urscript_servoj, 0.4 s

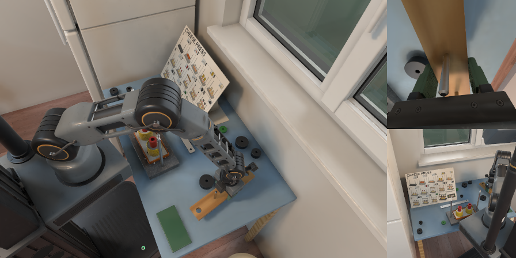R joints 45 56 91 0 32 -40, 409 -348 67, 1 -1 -100, -9 -100 0, 54. Torso joints 572. Base. Camera 44 -526 965, 42 41 -81, 74 -68 3
servoj([0.7852, 0.9830, 1.5948, 0.0031, 0.5544, -0.6974])
rq_move(110)
set_torso([0.572])
set_base([0.000, 0.000, 0.0000])

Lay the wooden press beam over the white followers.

servoj([0.6601, 0.7545, 1.8384, 0.0128, 0.5441, -0.8787])
rq_move(136)
set_base([0.000, 0.000, -0.0001])
